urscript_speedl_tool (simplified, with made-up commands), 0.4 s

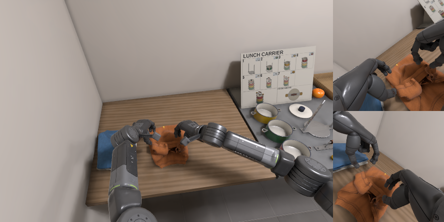R 32 682 528, -29 95 12, -39 -24 89, 22, tips 15 28 124, 24 65 125, 6 65 125, -10 40 66, -22 39 59. L -97 666 534, 20 96 19, -10 22 -97, 45, tips 15 -16 124, 24 -77 126, 6 -77 125, -10 -40 66, -21 -39 59. Base. Camera 764, -3 69 72, 100 4 0

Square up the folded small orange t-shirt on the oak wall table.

right: speedl(in_tool([-0.007, -0.005, 0.012, 0.00, -0.01, 0.02]), a=5)
right: rq_move(197)
right: set_thumb([0.000, 0.000, 0.000])
right: set_index([0.000, 0.000, 0.000])
right: set_middle([0.000, 0.000, 0.000])
right: set_ring([0.000, 0.000, 0.000])
right: set_little([0.000, 0.000, 0.000])
left: speedl(in_tool([-0.010, 0.017, 0.030, 0.00, -0.04, 0.03]), a=5)
left: rq_move(133)
left: set_thumb([0.000, 0.000, 0.000])
left: set_index([0.000, 0.000, 0.000])
left: set_middle([0.000, 0.000, 0.000])
left: set_ring([0.000, 0.000, 0.000])
left: set_little([0.000, 0.000, 0.000])
set_base([0.000, 0.000, 0.000])
